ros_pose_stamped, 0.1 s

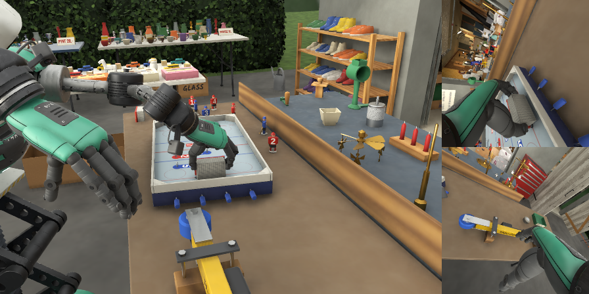R 474 -372 228, -1 1 -100, 99 -17 -1, 96, tips 15 -12 123, 21 106 124, 4 106 125, -13 107 122, -28 104 102. L 613 14 84, -9 43 -90, -98 -17 1, 65, tips 15 -6 124, 24 -86 125, 6 -86 125, -10 -43 56, -22 -42 51. Base. Camera 655 -782 468, -2 92 -39, 100 1 -3
right_pose: {position: {x: 0.4745, y: -0.3717, z: 0.2277}, orientation: {x: -0.765, y: -0.645, z: 0.001, w: 0.006}}
right_gripper: {position: 0.0960}
right_thumb: {thumb_x: 0.0150, thumb_y: -0.0120, thumb_z: 0.1231}
right_index: {index_x: 0.0211, index_y: 0.1056, index_z: 0.1242}
right_middle: {middle_x: 0.0040, middle_y: 0.1063, middle_z: 0.1253}
right_ring: {ring_x: -0.0125, ring_y: 0.1067, ring_z: 0.1216}
right_little: {little_x: -0.0281, little_y: 0.1044, little_z: 0.1022}
left_pose: {position: {x: 0.6129, y: 0.0141, z: 0.0836}, orientation: {x: -0.745, y: 0.628, z: 0.177, w: 0.140}}
left_gripper: {position: 0.0647}
left_thumb: {thumb_x: 0.0152, thumb_y: -0.0064, thumb_z: 0.1244}
left_index: {index_x: 0.0236, index_y: -0.0861, index_z: 0.1252}
left_middle: {middle_x: 0.0061, middle_y: -0.0861, middle_z: 0.1250}
left_ring: {ring_x: -0.0104, ring_y: -0.0430, ring_z: 0.0562}
left_little: {little_x: -0.0220, little_y: -0.0416, little_z: 0.0511}
base: {forward: 0.0000, left: 0.0000, turn_left: 0.000}

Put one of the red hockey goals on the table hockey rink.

right_pose: {position: {x: 0.4743, y: -0.3714, z: 0.2281}, orientation: {x: -0.765, y: -0.645, z: 0.001, w: 0.005}}
left_pose: {position: {x: 0.6132, y: 0.0139, z: 0.0767}, orientation: {x: -0.745, y: 0.628, z: 0.176, w: 0.141}}
left_gripper: {position: 0.0503}
left_thumb: {thumb_x: 0.0157, thumb_y: -0.0275, thumb_z: 0.1225}
left_index: {index_x: 0.0225, index_y: -0.0764, index_z: 0.1245}
left_middle: {middle_x: 0.0064, middle_y: -0.0755, middle_z: 0.1233}
left_ring: {ring_x: -0.0108, ring_y: -0.0426, ring_z: 0.0557}
left_little: {little_x: -0.0213, little_y: -0.0407, little_z: 0.0518}
